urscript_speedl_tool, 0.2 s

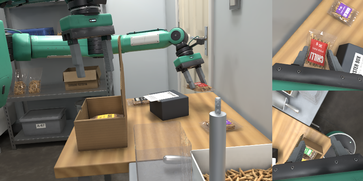R -101 107 599, 9 99 -11, -74 -1 -67, 68. L 225 269 1011, 28 87 -41, -85 4 -52, 51. Base. Camera 1146, -2 26 96, 100 7 0

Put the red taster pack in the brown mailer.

speedl(in_tool([-0.002, -0.001, -0.001, 0.00, 0.00, 0.00]), a=5) # right
rq_move(97) # right
speedl(in_tool([-0.036, 0.129, -0.199, 0.08, -0.12, -0.30]), a=5) # left
rq_move(142) # left
set_base([0.000, 0.000, 0.00])
